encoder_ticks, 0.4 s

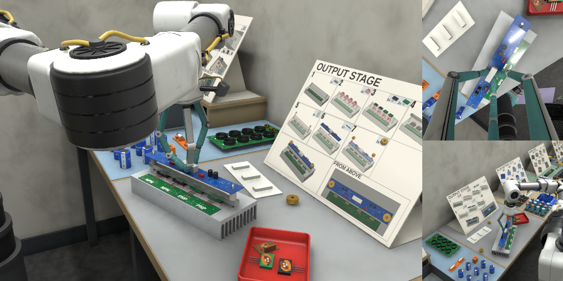R joints 71 87 -57 128 -88 92 31, 376 -329 877, 7 2 -100, -98 -16 -7, 10, tips 0 -15 199, 6 7 197, -6 7 197. Torso joints 249. Base. Camera -59 -1003 1246, 55 75 -36, 80 -59 0
2857,3042,1401,3503,1041,3098,2400,10,0,-15,199,6,7,197,-6,7,197,249,0,0,2048

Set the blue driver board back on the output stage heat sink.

2855,3044,1399,3504,1039,3094,2399,19,0,-19,199,16,10,199,-17,10,199,249,0,0,2048
